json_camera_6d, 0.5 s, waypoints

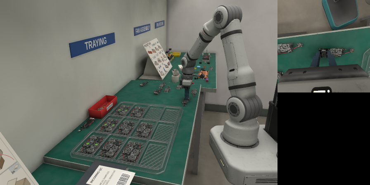R 301 28 1355, 3 94 35, -34 34 -88, 25. Base. Camera 1410, -3 -93 -35
{"arm": {"position": [0.301, 0.028, 1.355], "rotation": [0.938, 0.092, -0.333, -0.344, 0.336, -0.877], "gripper": 0.025}, "base": [0.000, 0.000, 0.000]}

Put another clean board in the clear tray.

{"arm": {"position": [0.301, 0.028, 1.355], "rotation": [0.938, 0.092, -0.333, -0.344, 0.336, -0.877], "gripper": 0.009}, "base": [0.000, 0.000, 0.000]}
